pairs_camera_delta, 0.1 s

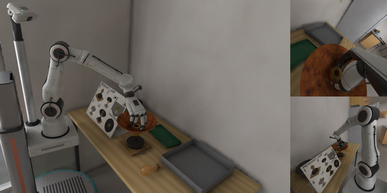R -53 187 1350, -12 89 44, 62 42 -66, 49, tips 22 29 176, 34 99 179, 9 98 178, -14 60 79, -31 60 72. Camera 905, 8 -91 -42

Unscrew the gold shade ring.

position x=-3 y=-1 z=+1 rotation rx=+2.4 ry=-16.0 rz=-8.1 grip=-15 thumb thumb_x=+1 thumb_y=+25 thumb_z=-5 index index_x=-2 index_y=-16 index_z=-4 middle middle_x=-1 middle_y=-11 middle_z=-3 ring ring_x=+0 ring_y=+0 ring_z=+0 little little_x=+1 little_y=+0 little_z=+0
